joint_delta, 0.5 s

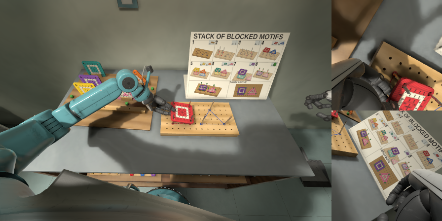R joints 79 71 -76 70 123 -56 -60, 556 -452 121, 8 9 -99, 71 69 12, 9, tips 18 30 107, 18 64 107, 7 43 74. L joints 44 37 -44 105 74 -75 129, 471 67 69, -3 -96 -28, -11 -28 95, 0, tips 16 -39 123, 24 -55 126, 7 -53 125. Torso joints 258. Base. Head 14 55. Camera 158 17 522, 56 14 -82, 24 -97 0

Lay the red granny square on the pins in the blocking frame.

R500500500500500500500501t500500500i500500500m500500500 L500500500500500500500506t500504501i500496500m500496501 B500500500 E500500
